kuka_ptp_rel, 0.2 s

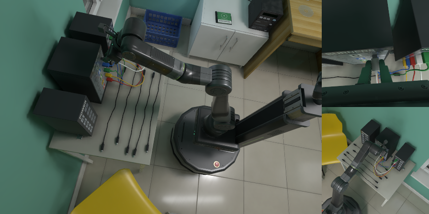R joints -3 33 31 -2 84 2, 719 -34 1025, 54 0 -84, 1 -100 0, 17. Torso joints 127. Base. Camera 486 435 1754, -4 -37 -93, -98 -17 11

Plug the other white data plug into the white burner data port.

PTP_REL {A1 -0.03, A2 1.21, A3 -1.17, A4 -0.23, A5 -0.84, A6 -0.06}
GRIP(0.0)
